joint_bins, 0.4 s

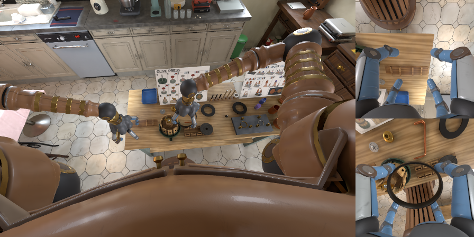R joints 37 87 -119 131 68 -71 -107, 442 -95 1019, 0 0 -100, -90 -43 0, 140, tips 0 -79 179, 80 0 179, 0 80 179, -80 0 179. L joints 58 95 -139 135 55 -53 42, 402 291 958, 0 -1 -100, -71 70 -1, 118, tips 0 69 179, 68 0 179, 0 -69 179, -68 0 179. Torso joints 519. Base. Camera 98 -6 1741, 42 -5 -91, -11 -99 0

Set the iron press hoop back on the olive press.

87 114 136 101 132 123 134 163 128 128 128 128 128 128 128 128 128 128 128 128 185 112 140 109 139 118 51 154 128 128 128 128 128 128 128 128 128 128 128 128 128 128 128 128
